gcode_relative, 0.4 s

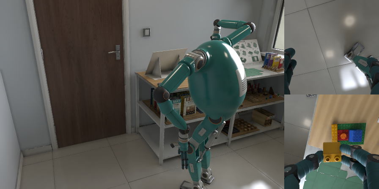R 196 -575 1076, -1 -1 -100, 99 -17 -1, 25, tips 0 -20 145, 12 22 146, -12 22 146. L -8 395 521, 0 -1 -100, 67 -75 1, 126, tips 0 75 145, 12 -74 147, -12 -74 147. Base. Camera -527 1524 1480, 56 -74 -38, -80 -60 0

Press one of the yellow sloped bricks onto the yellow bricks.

T1 G91 G1 X2.1 Y-4.5 Z-62.3 A0.1 B-0.5 C-25.7 S10.3
